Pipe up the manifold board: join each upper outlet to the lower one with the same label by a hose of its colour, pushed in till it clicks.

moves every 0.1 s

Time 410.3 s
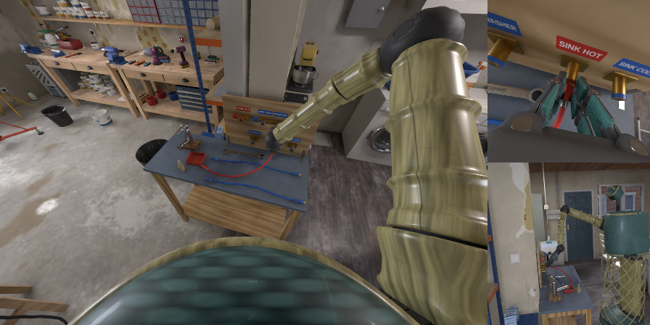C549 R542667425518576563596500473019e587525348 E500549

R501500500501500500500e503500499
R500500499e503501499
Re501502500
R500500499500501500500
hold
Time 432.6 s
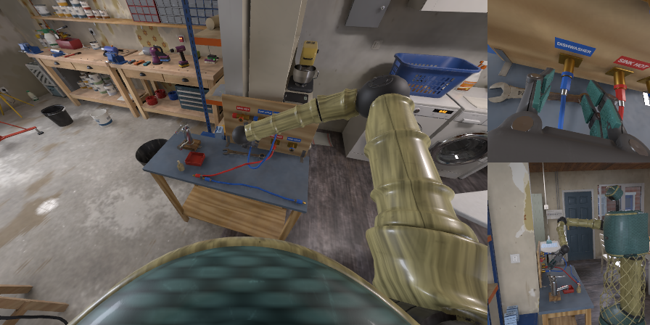C549 R507659425524573564594501465060e593556355 E500549

R490478453500514500500e489487501
R490480450500516500500e486489502
R490482448499518500500e484491503
R492484448499519500500e482496504
R495486448499519500500e486496503
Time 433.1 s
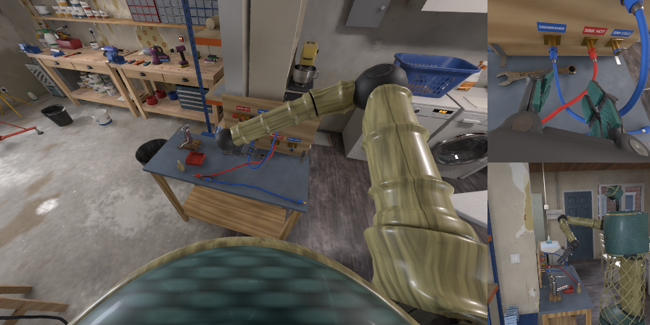C549 R503648397541574554579501438060e586550356 E500549

R500489449499519500500e483487501
R507491450499520500500e478470498
R515495453499520500500e484467495
R523499456498520500500e493472493
R532504459498520500500e503480493
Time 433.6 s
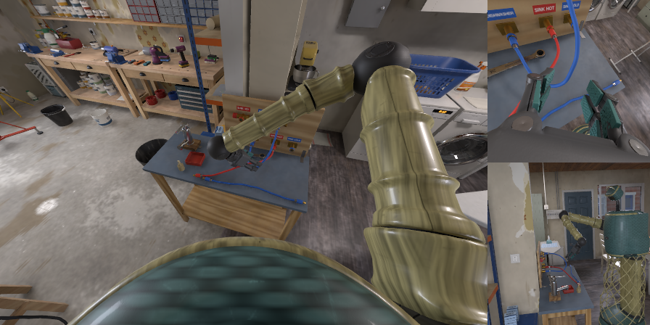C549 R509644371556575535552501415060e580537354 E500549

R539506463499520500500
R543510466499520501500
R545513469499519501500e537511493
R546516473499519500500e540515492
R546521478499520500500e539516491
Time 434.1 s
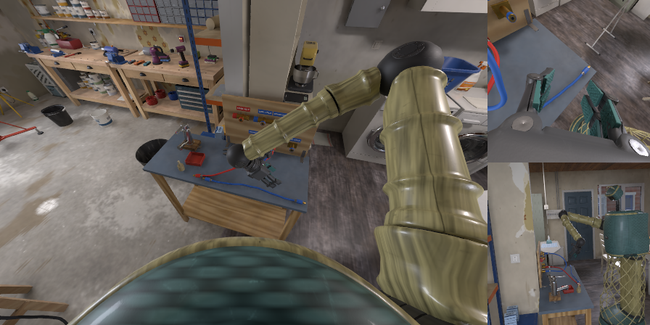C549 R532650354564576513519501402060e595538350 E500549

R544524483499520501500e538519490
R543528488499520500500e538521490
R540530493499519500500e534522490
R536531498500517501500e532522489
R529528501500514500500e526519491
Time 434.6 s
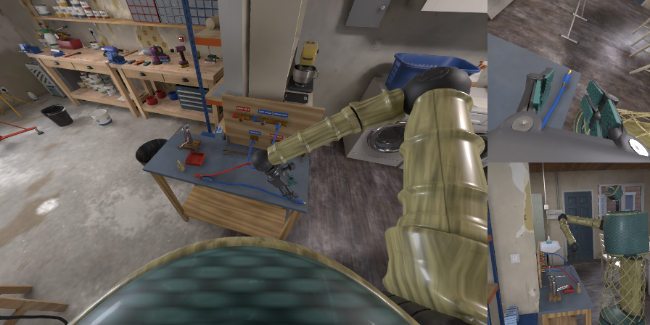C549 R554666348563577489483500401060e615550344 E500549

R521522503500510500500
R512513502500506500500
R504504501
R500500500
R499499500501500500500
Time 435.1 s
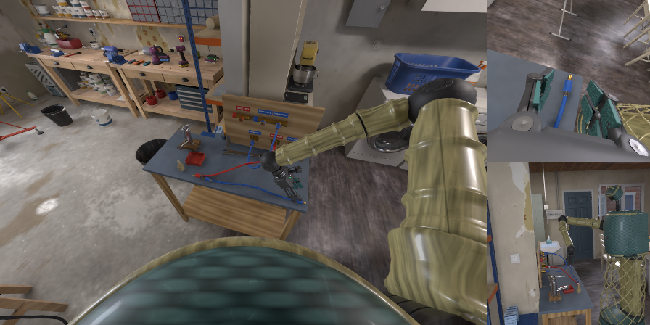C549 R561672349562577482473500404060e620554342 E500549

hold
R500500500500500500500
R501503499500500500491
R504507497
R508513495500500500477e507509498
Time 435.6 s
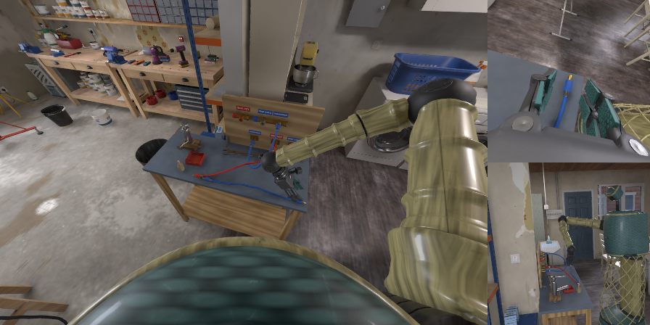C549 R562673349562577483472501404051e620554342 E500549

R511518494e507512498
R511519495500499500495e505512499
R507517496e503512500
R504514497500500500500e500510501
R503511499
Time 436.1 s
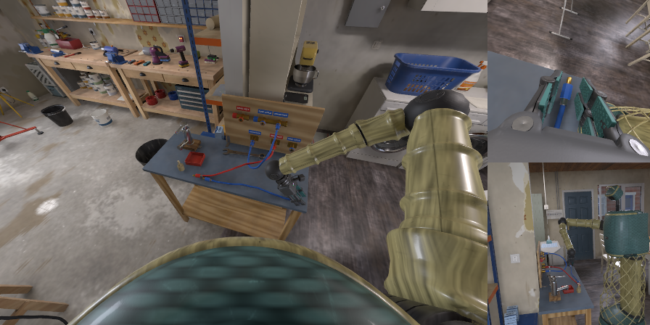C549 R566683346562577483473500404035e622561342 E500549

R502506500500500500493
R500503500
R499501500
hold
R500500500500500500472
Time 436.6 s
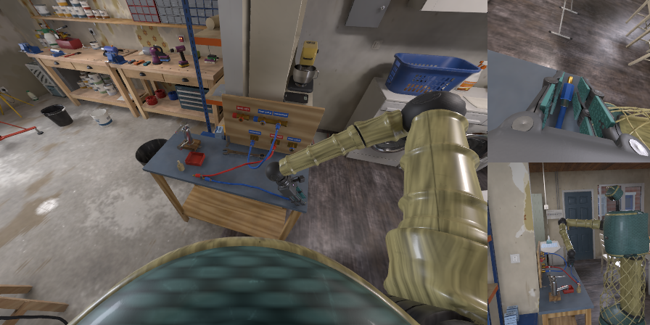C549 R567685346562577483473500404028e622562342 E500549

hold
hold
hold
hold
hold
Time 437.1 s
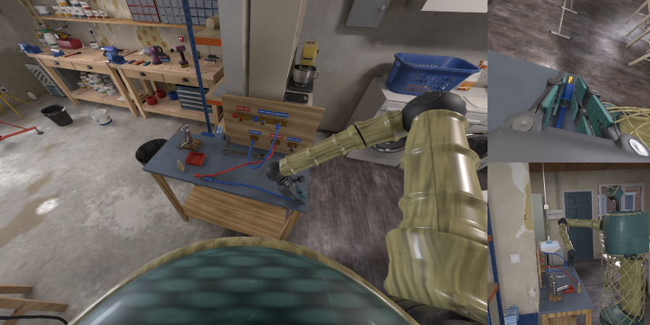C549 R567685347562577483473500404019e622562342 E500549

R500496504500497500500
R501491509500493500500
R502485514500489500500
R503481518500486500500e502483496
R504479522500484500500e502482495
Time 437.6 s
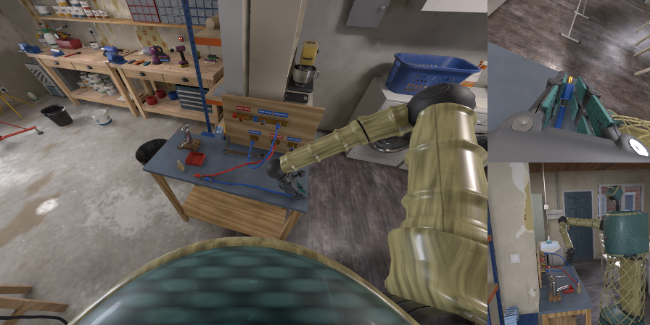C549 R568679352564577492488500401019e622556341 E500549

R504478523500483500500e502479494
R503479523500482500500e501479494
R502481523500482499500e503481494
R501483523501482499500
R500486523501482500500
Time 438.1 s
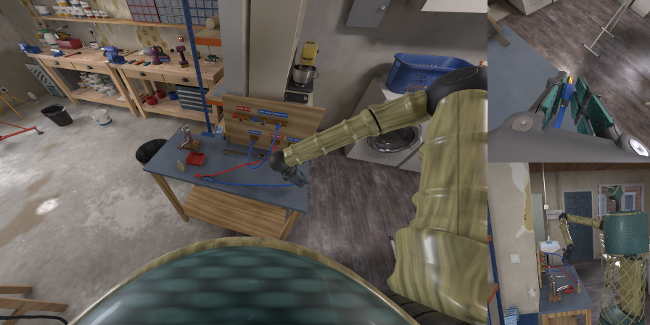C549 R570669365563577514522500402019e623545338 E500549

R498488523500482500500e502486494
R496491522500482500500e503490495
R495494521500482500500e502491496
R494495521500482500500e502491496
R493496521500482500500e502493496
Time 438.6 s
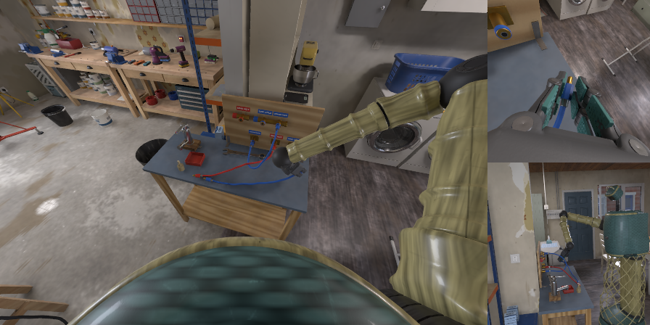C549 R568664378554577534554500416019e623539336 E500549

R493497520500482500500e502494496
R494497520500482500500e504494495
R494497521501482501500e507494493
R493497521501482501500e507495493
R494498521500482500500e506496494
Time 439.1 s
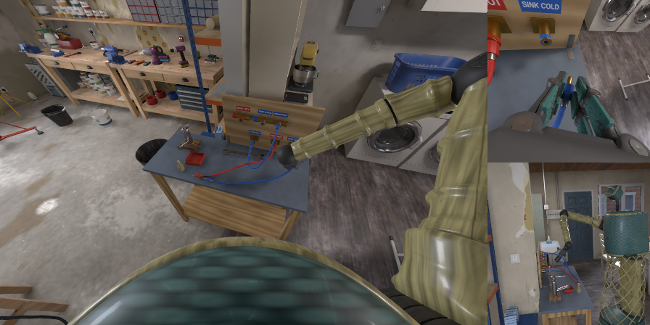C549 R564663389539576551579500438019e625536333 E500549

R495499523500481500500e506498494
R496501526500482500500e507498494
R500504528500484500500e508501495
R503505529500486501500
R503506524500490501500
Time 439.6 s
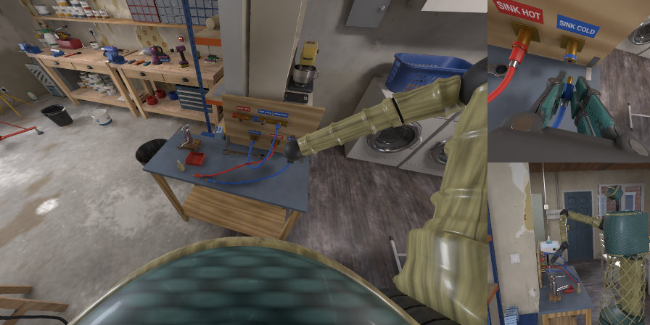C549 R563664404522577561594500466019e628536331 E500549

R503505517500493500500
R502502508
hold
R500499500
hold
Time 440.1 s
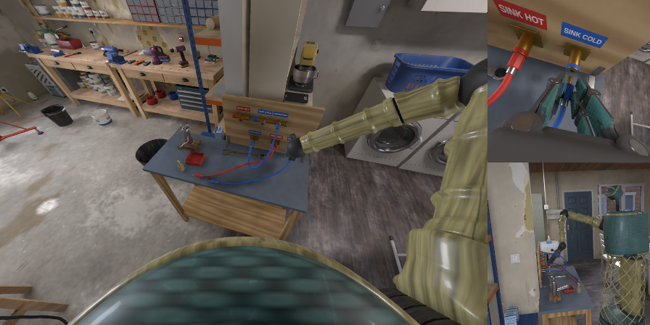C549 R564665409518576562596500472019e628536331 E500549

R500500501
R502501505500499500500
R503502509
R503501508
R501500506
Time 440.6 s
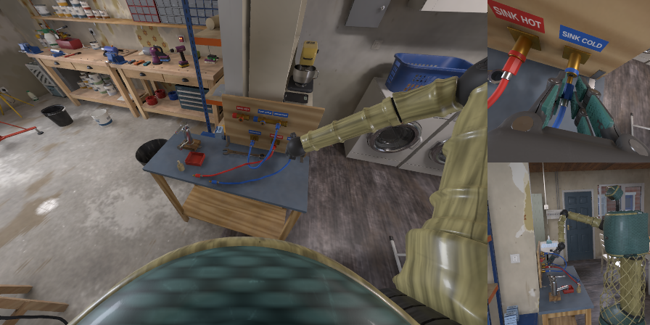C549 R565666412517577562596500473019e628536331 E500549

R501499505e502503500
R501499505
R502500505
R502500507
R502500509502500500500
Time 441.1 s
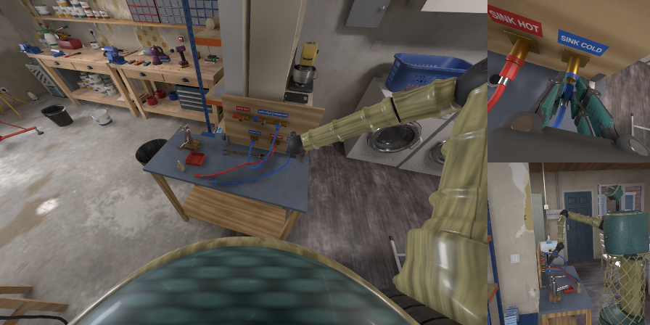C549 R566667415517577561596500473019e628537332 E500549

R503500509
R503500509502500499500
R503500511503500499500
R503500512
R504500513503500499500
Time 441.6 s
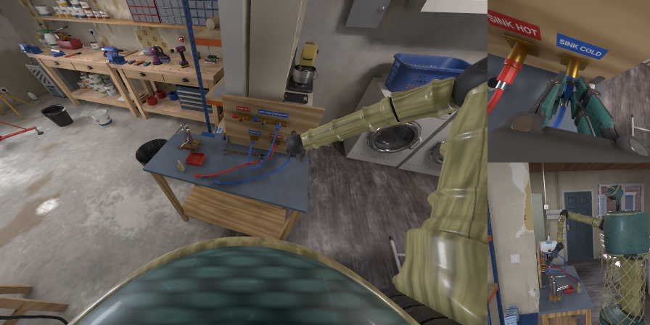C549 R567667417517577562596501473019e628537333 E500549

R504500512
R503500512504500499500
R504501514
R504501515
R505501516504500498500
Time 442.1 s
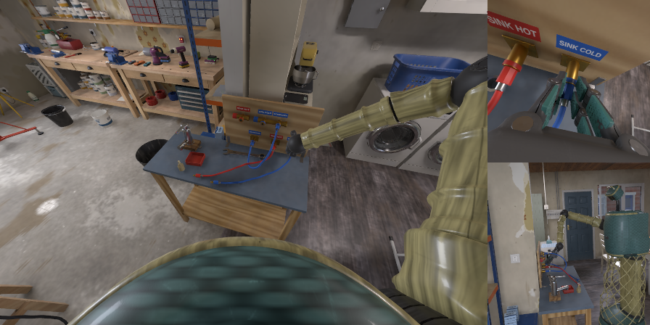C549 R567667417517577562596501473019e627537334 E500549

hold
R505501517
R504501515
R502500508503500499500
R500499500501500500500e504501497
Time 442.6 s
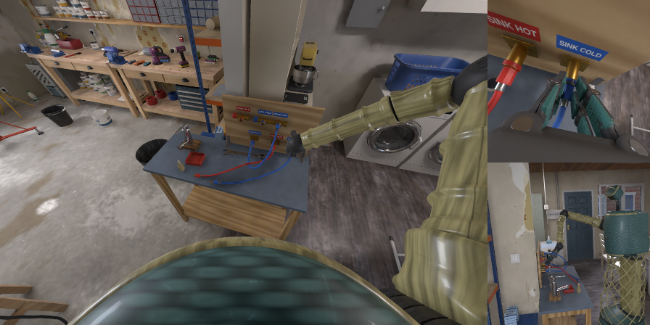C549 R567667417517577562596500473019e627537333 E500549

R499499499500500500500e505502497
R499499499e502501499
hold
hold
R499499499500500500520
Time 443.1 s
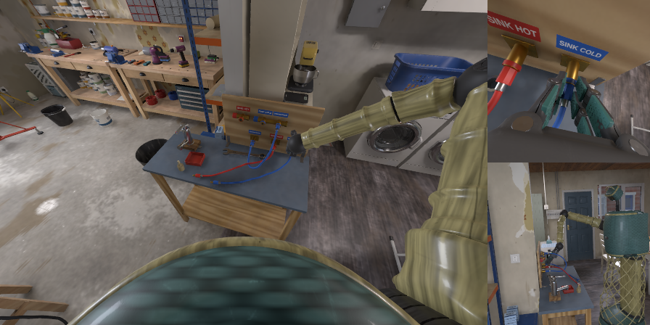C549 R567666416517577562596500473019e628537332 E500549

hold
hold
hold
R499496496500499500515
R497489490500498500500
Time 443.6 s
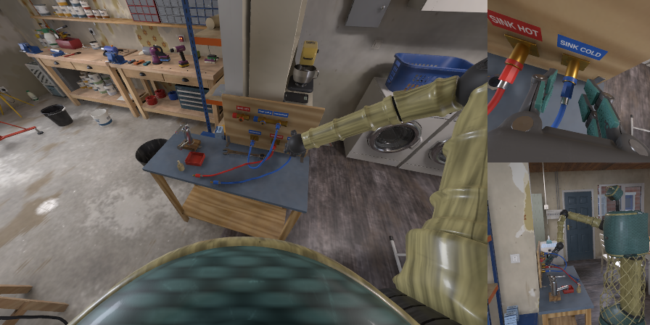C549 R566665415516577562597500474055e628536331 E500549

R492481481500495500509
R487476470500490500500
R483476462500486500500e520484476
R480479457500483500500
R479484456500481500500
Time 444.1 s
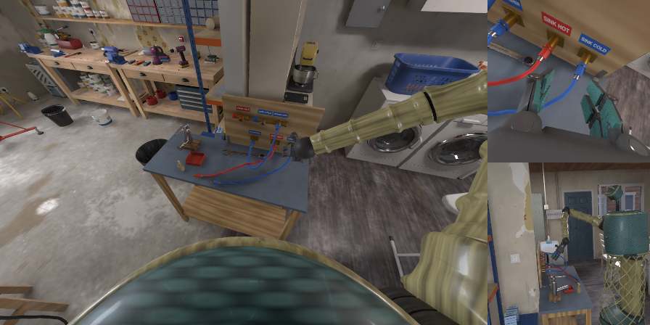C549 R558653396501576565600500498060e636528321 E500549

R477488457500480500500
R475491459500480500500e515496481
R472493462500481500500
R469496465500481501500
R465498469500481501500e501501500
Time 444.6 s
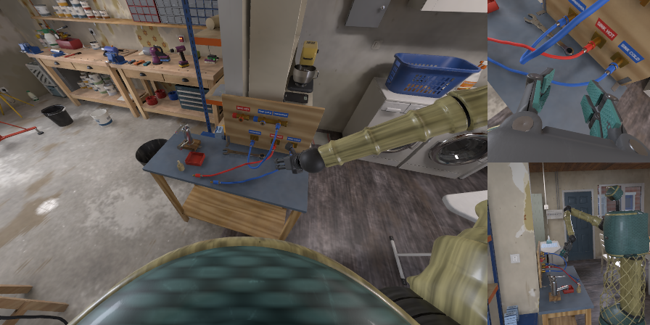C549 R543649375478576562594500534060e642525313 E500549

R460502472500480500500e503513506
R457504476500480500500e503523510
R454507479500480500500e498526516
R451509482500481500500e493528522
R448510485500481501500e487529526
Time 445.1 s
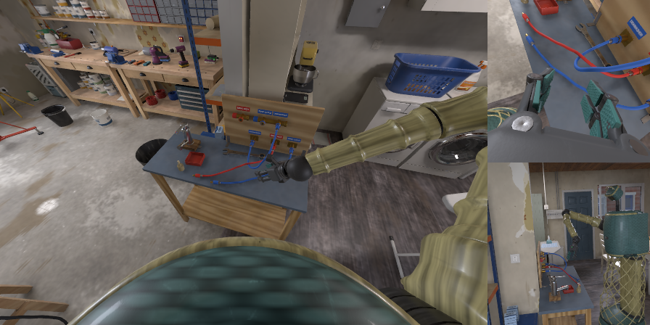C549 R518652362458576550576500565060e640535320 E500549

R446511486500480501500e482527528
R448512490500480501500e479527528
R449514494500480501500e473522529
R451515501500480501500e468517529
R452517506500480501500e459507530
